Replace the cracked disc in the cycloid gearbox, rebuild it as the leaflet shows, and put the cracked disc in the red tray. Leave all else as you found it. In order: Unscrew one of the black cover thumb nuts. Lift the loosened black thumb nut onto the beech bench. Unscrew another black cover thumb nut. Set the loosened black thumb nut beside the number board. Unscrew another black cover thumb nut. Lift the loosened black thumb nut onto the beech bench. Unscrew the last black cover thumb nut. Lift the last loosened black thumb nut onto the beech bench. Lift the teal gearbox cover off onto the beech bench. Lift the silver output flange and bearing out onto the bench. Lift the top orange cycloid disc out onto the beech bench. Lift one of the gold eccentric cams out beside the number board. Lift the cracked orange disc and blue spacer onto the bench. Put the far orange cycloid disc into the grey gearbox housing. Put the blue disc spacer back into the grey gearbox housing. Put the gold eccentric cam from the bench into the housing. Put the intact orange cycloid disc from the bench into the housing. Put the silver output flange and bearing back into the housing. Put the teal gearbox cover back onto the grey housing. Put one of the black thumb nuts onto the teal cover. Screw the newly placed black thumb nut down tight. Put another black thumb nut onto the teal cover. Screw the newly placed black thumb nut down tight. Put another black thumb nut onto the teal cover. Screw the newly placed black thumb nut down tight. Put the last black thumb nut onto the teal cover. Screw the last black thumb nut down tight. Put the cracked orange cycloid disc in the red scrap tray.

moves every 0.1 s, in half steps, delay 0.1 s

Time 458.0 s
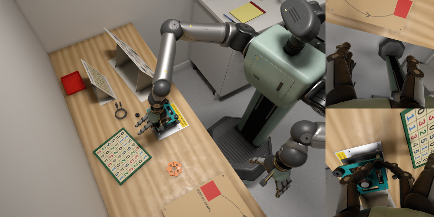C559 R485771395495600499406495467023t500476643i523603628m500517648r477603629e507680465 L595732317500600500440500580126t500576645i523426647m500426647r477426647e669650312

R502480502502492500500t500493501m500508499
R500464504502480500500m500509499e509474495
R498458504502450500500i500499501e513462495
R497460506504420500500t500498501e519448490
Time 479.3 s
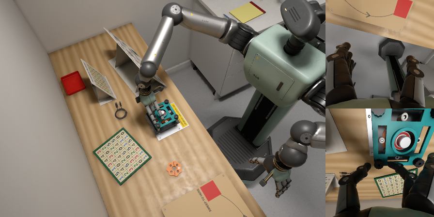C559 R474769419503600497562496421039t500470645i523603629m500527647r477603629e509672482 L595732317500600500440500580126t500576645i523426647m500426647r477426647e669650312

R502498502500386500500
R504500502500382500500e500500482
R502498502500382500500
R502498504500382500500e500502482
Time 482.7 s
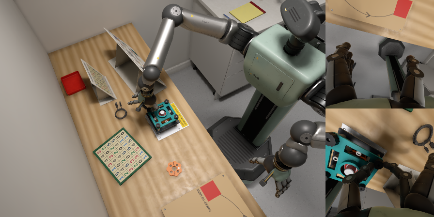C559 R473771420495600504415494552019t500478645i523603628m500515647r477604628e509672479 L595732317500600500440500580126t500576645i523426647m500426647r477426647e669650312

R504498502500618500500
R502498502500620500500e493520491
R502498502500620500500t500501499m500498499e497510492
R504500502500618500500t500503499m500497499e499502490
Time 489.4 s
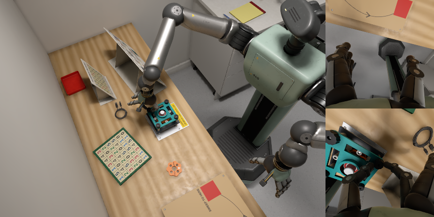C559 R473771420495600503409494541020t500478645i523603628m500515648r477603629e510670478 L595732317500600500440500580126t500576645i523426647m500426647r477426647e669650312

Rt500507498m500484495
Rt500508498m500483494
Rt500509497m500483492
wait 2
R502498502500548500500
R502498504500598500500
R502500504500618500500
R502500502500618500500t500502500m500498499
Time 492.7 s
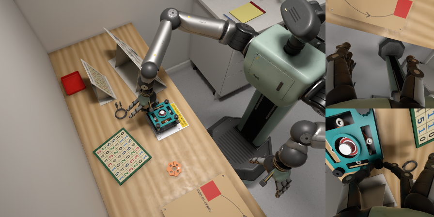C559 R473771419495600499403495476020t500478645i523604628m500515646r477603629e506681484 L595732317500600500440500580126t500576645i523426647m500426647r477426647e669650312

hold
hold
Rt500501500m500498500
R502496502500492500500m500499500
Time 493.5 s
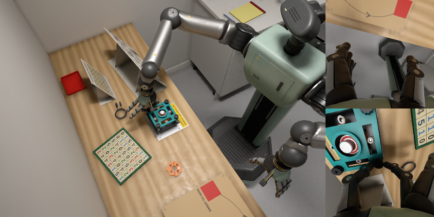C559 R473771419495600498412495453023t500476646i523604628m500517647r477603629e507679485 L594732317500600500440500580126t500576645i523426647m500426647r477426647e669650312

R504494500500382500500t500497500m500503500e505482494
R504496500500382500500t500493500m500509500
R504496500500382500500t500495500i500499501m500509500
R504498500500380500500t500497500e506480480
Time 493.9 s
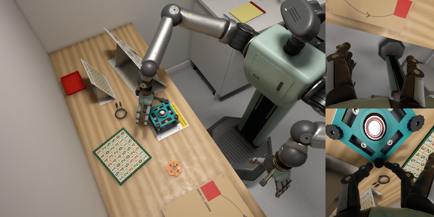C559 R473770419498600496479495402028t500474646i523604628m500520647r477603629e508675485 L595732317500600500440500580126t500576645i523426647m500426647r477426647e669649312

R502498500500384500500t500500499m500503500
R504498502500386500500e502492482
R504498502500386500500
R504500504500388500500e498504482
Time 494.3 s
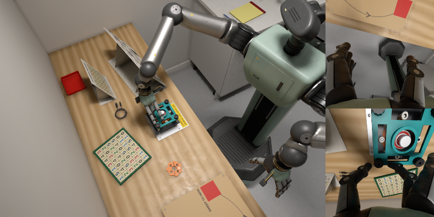C559 R474770419503600497562496421037t500472645i523603629m500526647r477603629e509672482 L595732317500600500440500580126t500576645i523426647m500426647r477426647e669650312

R502498502500386500500e496508482
R502500502500386500500
R502498502500388502500e500496480
R504498502500386500500e501498484
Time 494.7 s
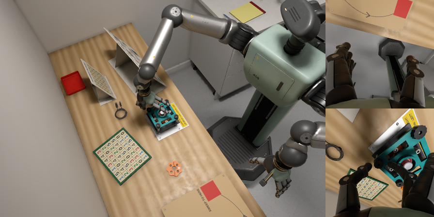C559 R474770419505600500600495494037t500472645i523603629m500526647r477603629e509672478 L594732317500600500440500580126t500576645i523426647m500426647r477426647e669649312

R504498502500384500500e499504486
R500498502500380500500
R500498504500380500500e499502490
R500496502500380500500
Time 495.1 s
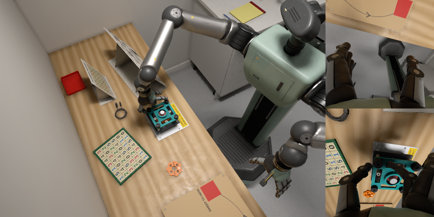C559 R474770420503600505569494572037t500472645i523603629m500526647r477603629e509671476 L595732317500600500440500580126t500576645i523426647m500426647r477426647e669650312

R500498502500382500500e498504496
R500498502498382500500
R500500502498384500500e499502506
R500500500500382502500
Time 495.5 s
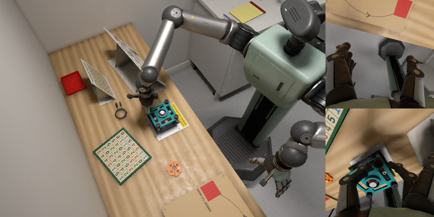C559 R473770420499600506487494599037t500472645i523603629m500526647r477603629e509671476 L595732317500600500440500580126t500576645i523426647m500426647r477426647e669650312

R502504500500382502500e497508508
R500504500500384500500
R502504502500418500500
R502498500500464500500
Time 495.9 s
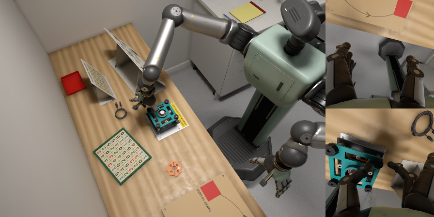C559 R473771420495600504416494553037t500472645i523603629m500526647r477603629e509671479 L595732317500600500440500580126t500576645i523426647m500426647r477426647e669650312

R502498500
hold
Rt500502500i500501499m500497500
Rt500507500m500488500
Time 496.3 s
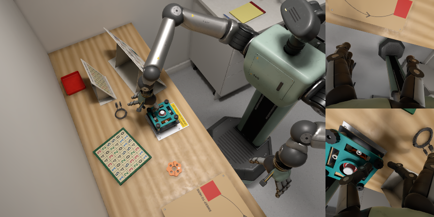C559 R473771420495600503408494539037t500472645i523603629m500526647r477603629e509670479 L595732317500600500440500580126t500576645i523426647m500426647r477426647e669650312

Rm500488500
Rm500490500
hold
Rt500505500m500494499
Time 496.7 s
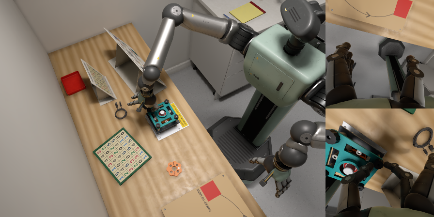C559 R473771420495600503408494539022t500477645i523603628m500516647r477603629e509670479 L595732317500600500440500580126t500576645i523426647m500426647r477426647e669650312

Rt500506500m500491498
Rt500508500m500489497
Rt500509499m500487496
Rt500510498m500485495
Rt500510496m500483493
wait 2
R502498502500548500500
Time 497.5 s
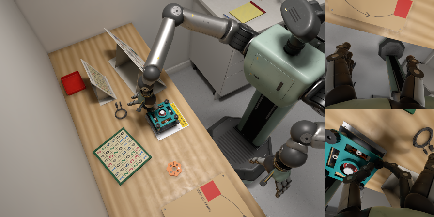C559 R473771420495600503408494539019t500478646i523604628m500515648r477603629e509670479 L595732317500600500440500580126t500576645i523426647m500426647r477426647e669650312

R502498502500598500500
R502500502500620500500
R504498502500618502500
R504498502500618500500
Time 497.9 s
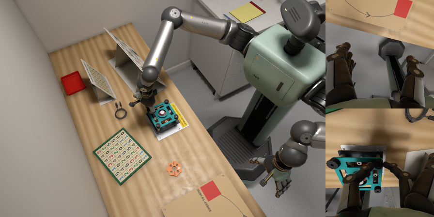C559 R473771420497600505454494589019t500478646i523604628m500515647r477603629e508674478 L595732317500600500440500580126t500576645i523426647m500426647r477426647e669650312

R502500502500618500500
R502498502500620500500e497508492
R502498502500620500500e501498494
R502498502500616500500e500498496
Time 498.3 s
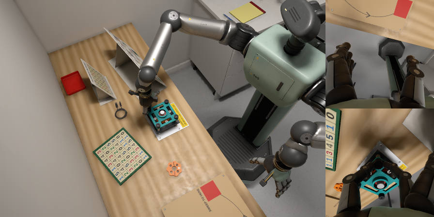C559 R474771420502600505539495592019t500478646i523604628m500515647r477603629e507678478 L595732317500600500440500580126t500576645i523426647m500426647r477426647e669650312

R502498502500620500500e500500500
R502498502500620500500
R502498502500620500500e497508506
R502498502500618500500
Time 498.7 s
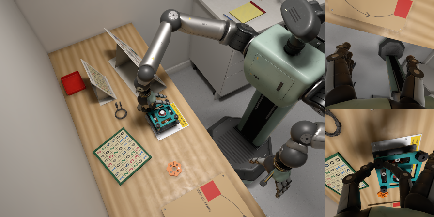C559 R474771419504600502596495528019t500478646i523604628m500515647r477603629e507678479 L595732317500600500440500580126t500576645i523426647m500426647r477426647e669650312

R502498502500618500500e497512512
R500498502500618500500
R500498502500618500500e499510512
R500498502500620500500t500501499m500498499e501502510
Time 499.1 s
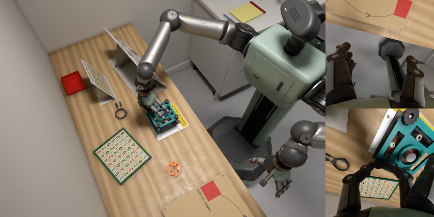C559 R474771419504600498582496443019t500478645i523604628m500515648r477603629e506681483 L595732317500600500440500580126t500576645i523426647m500426647r477426647e669649312

R500498502500618500500m500496498
R500498502500620500500t500502498m500494497e499510510
R500498502498620500500t500504498m500490496e501498506
R500498502500616500500t500505498m500488495
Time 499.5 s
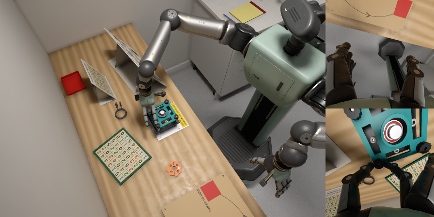C559 R474771419500600496507496400021t500478645i523604628m500516647r477603629e506682486 L595732317500600500440500580126t500576645i523426647m500426647r477426647e669650312

R500498504500618500500t500506499m500485494e500498496
R500498504500620500500m500483493e501494494
R502498504500620500500e501490488
R504498502500618500500e499494484
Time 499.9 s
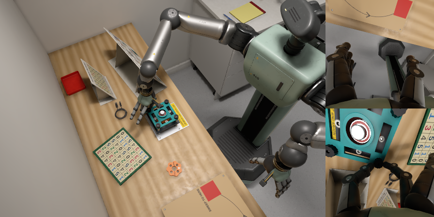C559 R473771419496600497428495431019t500477645i523604628m500515647r477603629e506681486 L594732317500600500440500580126t500576645i523426647m500426647r477426647e669650312

R502498504500612500500t500501500m500498500
R502500504500572500500t500503499m500497500
R504500500498528500500t500505499m500496500
Rt500507498m500494499
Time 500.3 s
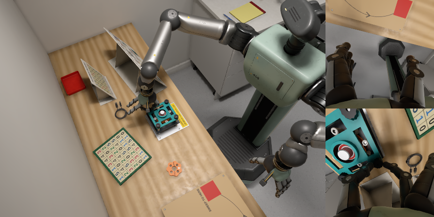C559 R473771420494600500401495488021t500477645i523604628m500515647r477603629e506681484 L595732317500600500440500580126t500576645i523426647m500426647r477426647e669650312

R502500500500500500500t500509498m500492498
Rt500507498m500493498
Rt500502499m500498499
Rt500499500m500501500
Rt500498500
R502498500m500501500
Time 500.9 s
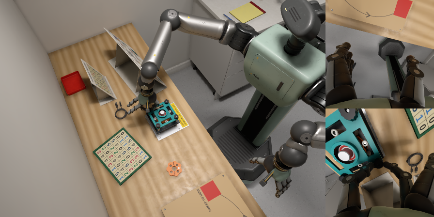C559 R473771420495600500401495488022t500477645i523604628m500516648r477603629e506682484 L595732317500600500440500580126t500576645i523426647m500426647r477426647e669650312

Rt500498500m500501500
Rt500496500m500503500
Rt500493500m500508500
Rt500491500i500499501m500512499
Rt500490500m500513499
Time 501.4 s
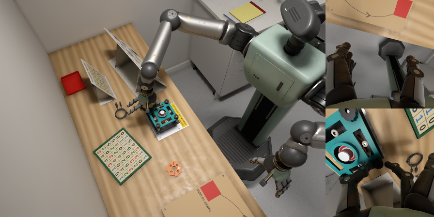C559 R473771419495600500401495488032t500472645i523604628m500521648r477603629e506682484 L595732317500600500440500580126t500576645i523426647m500426647r477426647e669650312

Rt500489499m500512499
Rt500488499m500512499
Rt500488500m500512500
Rt500487500m500512500
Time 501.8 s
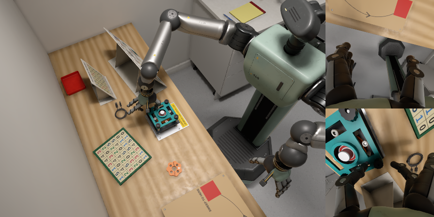C559 R473771419495600500401495488058t500460645i523603629m500535647r477603629e506682484 L595732317500600500440500580126t500576645i523426647m500426647r477426647e669650312

Rt500487500m500512500
Rt500492500
Rt500496500
Rt500500499
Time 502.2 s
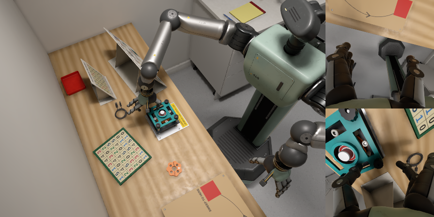C559 R473771419495600500401495488082t500448645i523603629m500548647r477603629e506682484 L595732317500600500440500580126t500576645i523426647m500426647r477426647e669650312

Rt500501500
Rt500502500
Rt500501500
hold
R502494500e501492492
R502476500500496500500e505482494
R504458496500490500500e509466491
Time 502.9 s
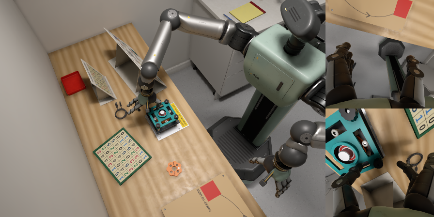C559 R473770419495600500401495488082t500449645i523603629m500549647r477603629e506681484 L594732317500600500440500580126t500576645i523426647m500426647r477426647e669649312

R512448481500478500500e510458477
R520450462502466500500e510460461
R532464435502454500500e508470438
R540480411502446498500
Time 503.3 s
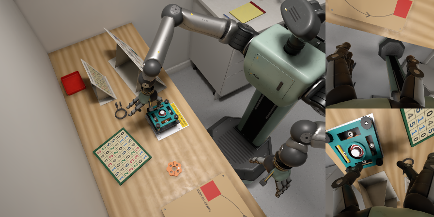C559 R475760414495600500405495469082t500449645i523603629m500549647r477603629e508673481 L595732317500600500440500580126t500576645i523426647m500426647r477426647e669649312

R545498402502442498500
R546510400502442498500
R545518404500442498500
R545524404500442498500e521504404
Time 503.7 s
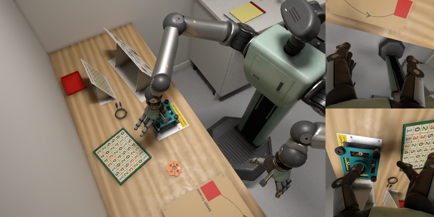C559 R485761392497600500427497432082t500449645i523603629m500549647r477603629e510670463 L595732316500600500440500580126t500576645i523426647m500426647r477426647e669650312

R543528408500444500500
R543532408500442500500
R543538408498440498500
R540542411498442498500
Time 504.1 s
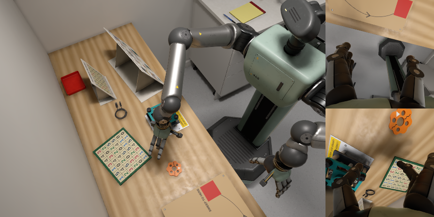C559 R494767371498600499463499407082t500449645i523603629m500549647r477603629e515672443 L595732317500600500440500580126t500576645i523426647m500426647r477426647e669650313

R540546415498444500500
R540552417498444500500
R535560427498444500500
R530564437498446500500e545564428
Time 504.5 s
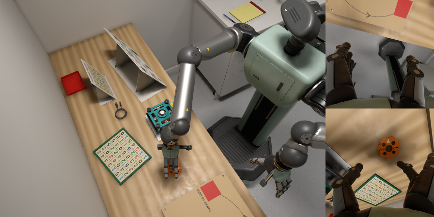C559 R502778352500600499506499400082t500449645i523603629m500549647r477603629e524680424 L595732316500600500440500580126t500576645i523426647m500426647r477426647e669650312

R515556463498464500500e526564454
R507544489498480500500
R500524502
hold
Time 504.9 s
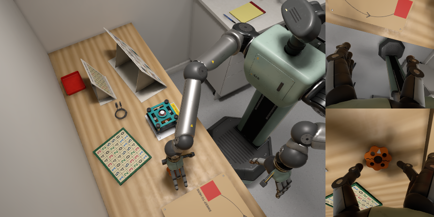C559 R505790345501600499530499404082t500449645i523603629m500549647r477603629e530691413 L595732316500600500440500580126t500576645i523426647m500426647r477426647e669649312

hold
R502498502
R502500502
R502512504500498500500
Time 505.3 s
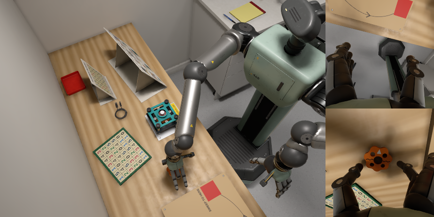C559 R505790344500600498529498404082t500449645i523603629m500549647r477603629e530692413 L595732316500600500440500580126t500576645i523426647m500426647r477426647e669649312

R502522504
R502528504
R502526502
R502516502
